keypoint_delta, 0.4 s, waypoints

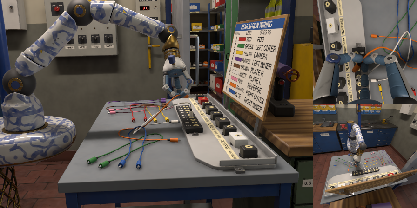R 77 215 1031, 13 89 -44, -78 36 51, 3, tips 0 -14 133, 4 2 133, -8 4 133. Base. Camera 1203, -1 22 97, 100 3 0

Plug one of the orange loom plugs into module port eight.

R533511546519460455519450428t500503498i496498497m504498497 B500500500
